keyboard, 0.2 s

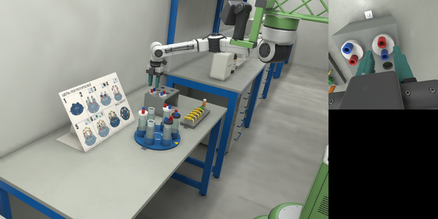R -7 605 1632, 0 100 0, -88 0 48, 36. Base. Camera 1583, 4 42 90, 100 -10 0

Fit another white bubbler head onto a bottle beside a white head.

> f11
